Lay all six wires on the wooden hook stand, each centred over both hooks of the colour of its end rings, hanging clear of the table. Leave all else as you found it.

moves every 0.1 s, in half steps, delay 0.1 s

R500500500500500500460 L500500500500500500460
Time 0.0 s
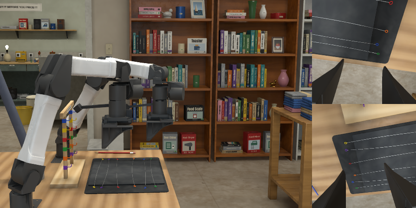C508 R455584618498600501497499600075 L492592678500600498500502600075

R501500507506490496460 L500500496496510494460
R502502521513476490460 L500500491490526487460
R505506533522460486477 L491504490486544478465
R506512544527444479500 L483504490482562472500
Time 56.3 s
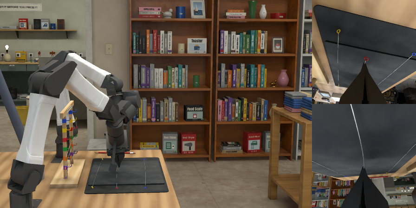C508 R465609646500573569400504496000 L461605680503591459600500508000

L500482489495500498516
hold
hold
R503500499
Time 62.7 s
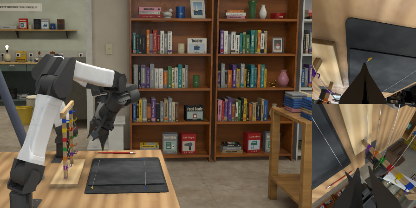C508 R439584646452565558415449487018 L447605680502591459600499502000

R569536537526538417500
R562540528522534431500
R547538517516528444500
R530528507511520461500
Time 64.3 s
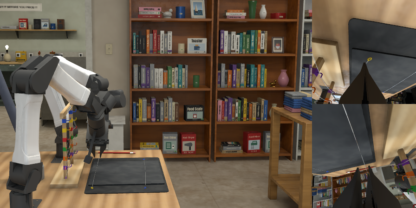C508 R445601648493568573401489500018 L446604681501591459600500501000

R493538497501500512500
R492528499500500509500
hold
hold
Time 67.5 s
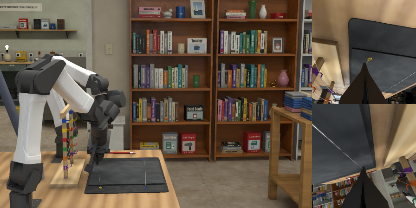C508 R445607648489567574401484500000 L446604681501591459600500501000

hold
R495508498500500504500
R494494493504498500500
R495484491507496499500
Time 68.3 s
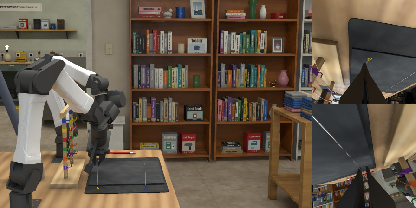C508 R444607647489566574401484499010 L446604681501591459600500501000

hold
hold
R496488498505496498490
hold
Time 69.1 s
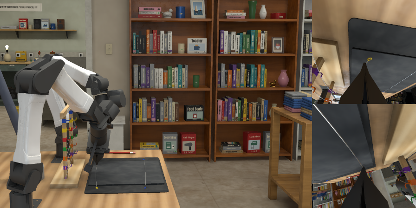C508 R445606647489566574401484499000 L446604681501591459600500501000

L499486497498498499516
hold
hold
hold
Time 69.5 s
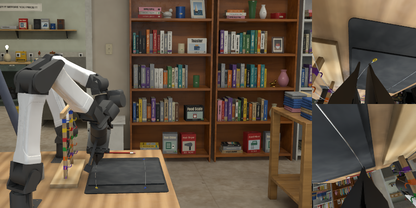C508 R445606647489566574401484499000 L446604681501591459600500501016

R493486490496498498500 L503478503498500499500
R488480477480500500500 L506462511496506498500
R477470468464502506500 L529454519
R462458457447504516500 L567456526497508497500
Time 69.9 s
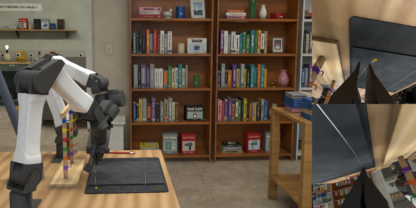C508 R444606647488567573401483499000 L446603680501590457600500501016

R448436450442504533500 L607478530502504496500
R430416445443504555500 L644506525502504495500
R427392448451506570500 L664526514501504492500
R429368458462508581500 L673534505
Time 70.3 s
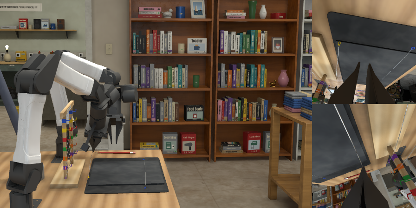C508 R441593646482576562403476502000 L460599684500590457600501502016

R433354464472508582500 L668536500499502487500
R448356468478508574500 L648536498
R459374473481508562500 L615534498500500491500
R463402479484506552500 L584528498
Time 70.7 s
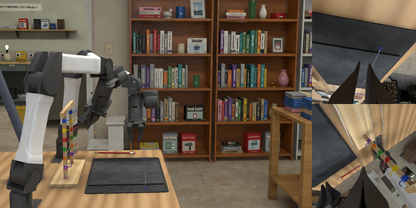C508 R437571646464573558413452507000 L481605684502590457600499502016

R472430485487504540500 L557520499
R482456492489504530500 L539512500
R491474496493504521500
L525502502
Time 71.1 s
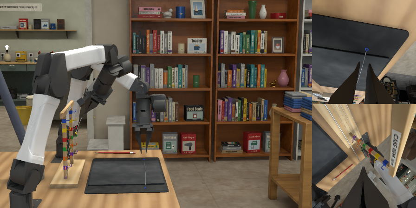C508 R435560645455569557420441509000 L487608683502590457600499502016

hold
hold
hold
hold
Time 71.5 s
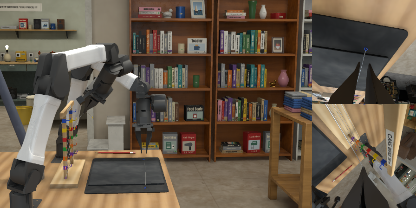C508 R435559644454569556421439510000 L488608683502590457600499502016

hold
hold
hold
R490490507511494509500 L512526497504498500500
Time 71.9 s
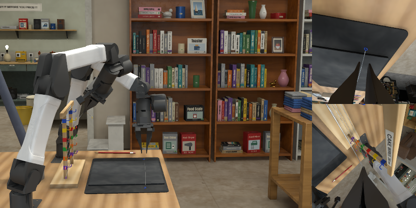C508 R434559644454569556421439510000 L488608683502590457600499502016

R480484506521488512500 L505548494508496501500
R471484507528482517500 L502558490
R465490504526480520500 L497562492509496504500
R461490504526482520500 L488558492
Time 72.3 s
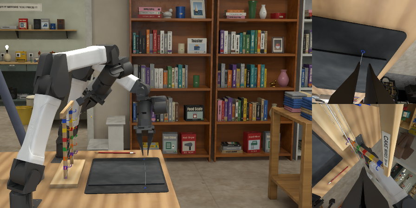C508 R432559645448564557424435504000 L488611682503591458600498503016

R456486505524484520500 L490548498506498507500
R455488502518490519500 L491538500
R456486500513494519500
R461488500513498515500
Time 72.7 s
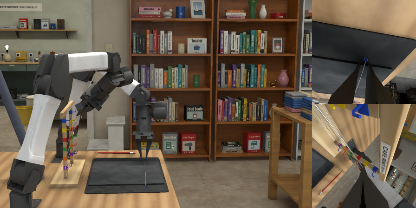C508 R427561645439555556432427498000 L487616682501591459600500503016

R465494500513498510500 L495524502
R476506500513498506500
R491514500513498499500
R500518500512498499500
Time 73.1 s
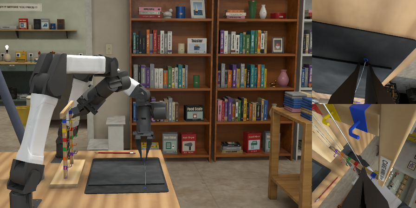C508 R424564644435551556436423497000 L487616682501591459600500503016

R501516498510500498500
R501508498
hold
hold
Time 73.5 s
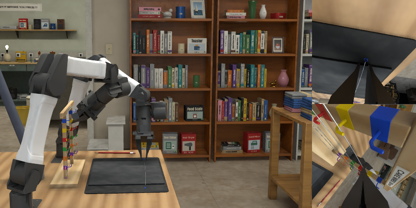C508 R424568643435551556437423498000 L487616682501591459600500503016

hold
hold
hold
hold
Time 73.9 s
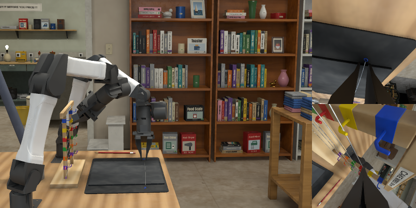C508 R424569644435551556436423497000 L487616682501591459600500503016

hold
hold
hold
R498484499510498498518 L495524502503498503484
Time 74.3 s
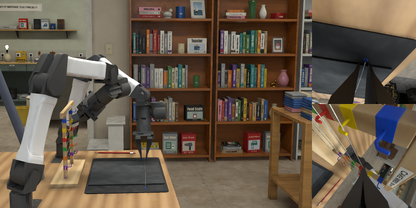C508 R424569644435551557436423497000 L487616682501591459600500503016

hold
hold
hold
R499482497507498499500
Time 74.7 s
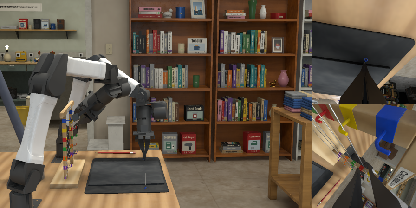C508 R424569644435551556436423497018 L488616682502591459600499503000

R504478495502498505500
R515472496498498505500 L487510499
R532470497498498504500 L485472493502498505500
R562486503500498496500 L486438487498498504500
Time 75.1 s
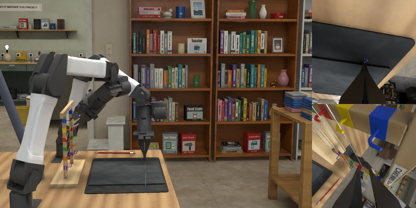C508 R425566643435551556436423496018 L488616682502591459600498503000

R602522506503500477500 L486420483498498505500
R642550511509504456500 L494408480496498500500
R677568515522508426500 L504410480494498495500
R702578518529512406500 L504428482494498493500
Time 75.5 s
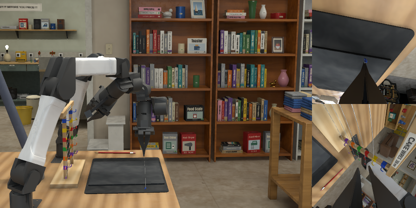C508 R438566645441554560429429495018 L488609680501591459600500503000

R718586522536512395500 L499450487
R718594521533514396500
R712584516532514398500
R698574513530514404500
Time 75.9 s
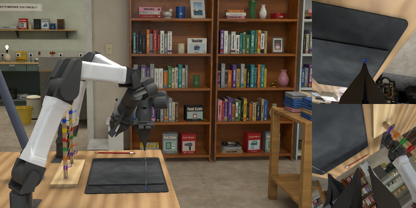C508 R463582646467565569409459495018 L488605680502591459600499503000

R674576512524512417500
R643576509517510433500 L501472487
R601562503510506454500
R568548500505504469500
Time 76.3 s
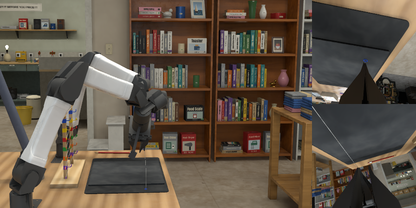C508 R483595646491565575401488499018 L488605680502591459600500503000

R543538497
R527536494498502490500
hold
R514532493
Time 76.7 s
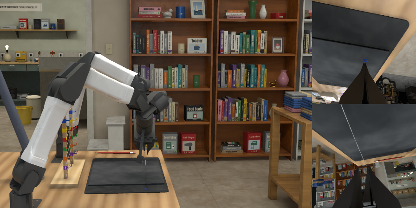C508 R488597646497563577400497499018 L488605680502591459600500503000

R517530492496502494500
R528530495503502484500
R536536494506504476500
R536550492505504474500
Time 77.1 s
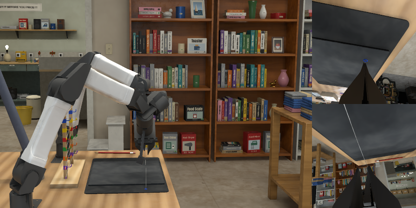C508 R489598646498563578400499499018 L488605680502591459600500503000

R531552490502504475500
R523544497
R516536503503502479500
R508530501500502485500
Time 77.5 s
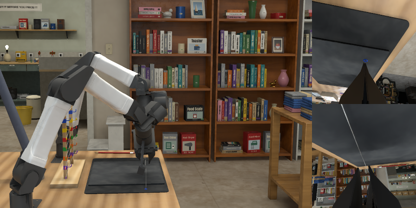C508 R490606645503562578400504500018 L488605680502591459600500503000

R504524500
hold
hold
R506504501
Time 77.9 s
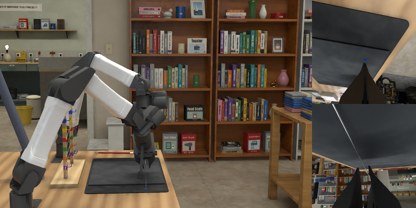C508 R490609645505562578400507501018 L488605680502591459600500503000

hold
R504504500499500493482
hold
hold
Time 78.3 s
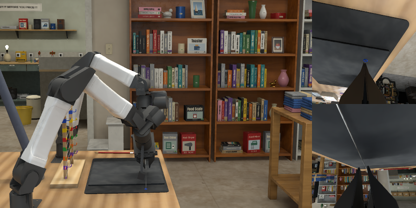C508 R490609645505562579400508501003 L488605680502591459600500503000

hold
hold
hold
hold
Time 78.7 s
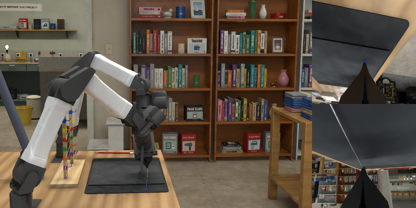C508 R490609645505562578400508501000 L488605680502591459600500503000

hold
hold
hold
L501474487495500496524
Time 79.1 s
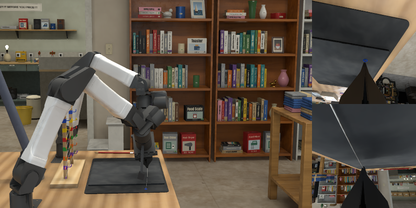C508 R490609645505562578400508501000 L488605680502591459600500503000

hold
hold
hold
hold
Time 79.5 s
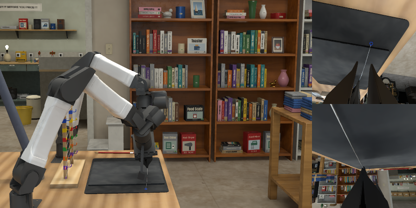C508 R490609645505562578400508501000 L488605680502591459600500503024

R497490492488500497500 L496460498492502499500
R487468481478502501500 L488444512487508499500
R467442476466502507500 L487426534477508497500
R446410478461502513500 L489416559466506493500
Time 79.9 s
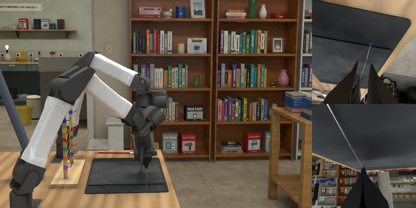C508 R489609644505565576400506501000 L487603681500591458600501503024

R414382486469500526500 L495428575466500493500
R377366491479498541500 L501452572470496498500
R346358486488498556500 L501474547478498499500
R329358481490500566500
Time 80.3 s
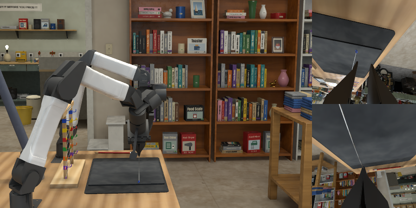C508 R481596645498573568400498499000 L487596693503585447600500507024

R320356477492500571500 L499492502
R323352476492500571500
R329348476493500569500
R336348480493500565500
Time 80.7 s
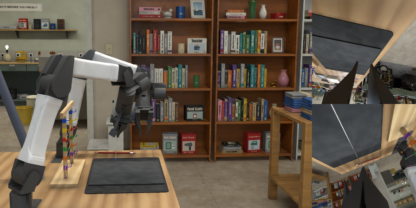C508 R461579644478572565404472498000 L487595695503583444600501507024

R349364485492500562500
R364388490490498557500
R384408494491498551500
R406422495493498541500
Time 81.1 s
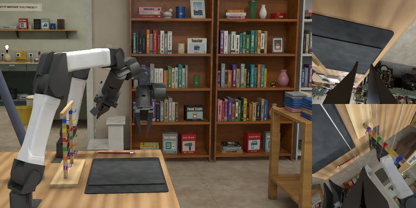C508 R444562644461567564413451498000 L487595694503583444600501506024

R430440500
R453458503497500521500
R469474506
hold
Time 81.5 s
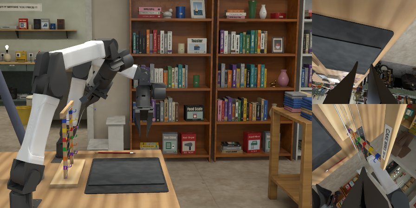C508 R435554644454563563418443497000 L487595694503583444600501506024

R485490504
hold
R488492503
hold
